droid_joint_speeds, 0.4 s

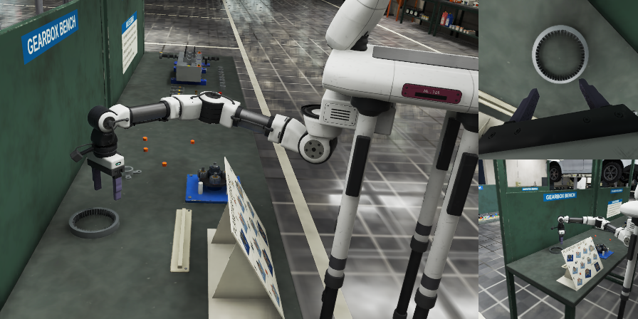R joints 5 100 -93 65 -80 92 -9, 807 292 109, -1 -1 -100, 93 -36 0, 78. Torso joints 634. Base. Camera 136 1379 786, 23 -89 -41, -96 -28 7

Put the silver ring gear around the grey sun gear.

[-0.27, -0.15, -0.10, -0.44, -0.08, -0.08, -0.07, 0.29, 0.000, 0.000, 0.000, 0.000]
